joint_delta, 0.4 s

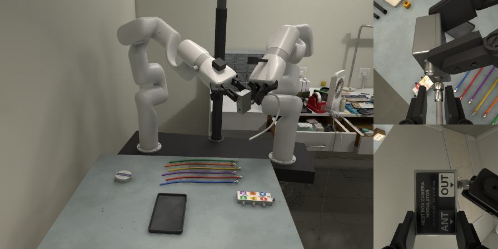R joints 58 -15 -2 130 50 -1 143, 430 101 370, 52 75 -42, -74 63 21, 44. L joints 4 -53 12 146 31 48 -44, 395 167 345, 57 -38 -73, -67 -72 -15, 20. Camera 1442 110 665, -91 -16 -38, -17 98 0

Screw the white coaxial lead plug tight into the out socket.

R501500499499501500499490 L532622314452699675646500
